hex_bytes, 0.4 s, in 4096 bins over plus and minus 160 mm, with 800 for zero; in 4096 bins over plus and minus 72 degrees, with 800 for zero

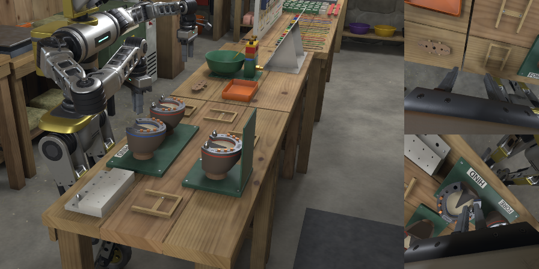R -200 617 1426, 0 100 0, -60 0 80, 13. L -49 590 1931, 0 100 0, -34 0 -94, 60. Base. Camera 1653, 1 44 90, 100 -2 0

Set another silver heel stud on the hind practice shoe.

74D8818C77FD7FB65FFFF800800800800800800755800800800
